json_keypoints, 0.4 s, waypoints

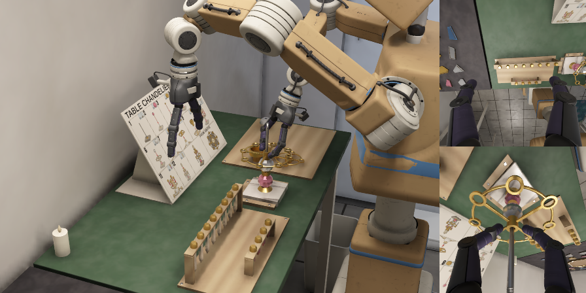R 380 -86 142, 27 29 -92, -73 69 0, 33, tips 0 -25 146, 0 25 146. L 461 278 334, 0 0 -100, 0 -100 0, 126, tips 0 75 146, 0 -74 147. Base. Camera -74 1383 934, 34 -82 -45, -93 -38 0
{"right": {"points": [346.8, -121.2, 251.6, 398.9, -104.6, 141.6, 360.4, -68.1, 141.6], "thumb": [0.0, -25.2, 145.9], "index": [0.0, 24.5, 146.1]}, "left": {"points": [461.3, 278.0, 453.6, 461.0, 204.9, 333.7, 461.2, 351.0, 333.6], "thumb": [0.0, 74.6, 146.0], "index": [0.0, -74.0, 146.6]}, "base": [0.0, 0.0, 0.000]}

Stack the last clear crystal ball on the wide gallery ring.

{"right": {"points": [332.0, -159.1, 282.1, 391.1, -149.1, 172.0, 338.7, -99.5, 172.0], "thumb": [0.0, -36.2, 145.9], "index": [0.0, 35.5, 146.1]}, "left": {"points": [460.7, 278.3, 453.8, 460.5, 205.1, 333.9, 460.6, 351.2, 333.8]}, "base": [0.0, 0.1, 0.000]}
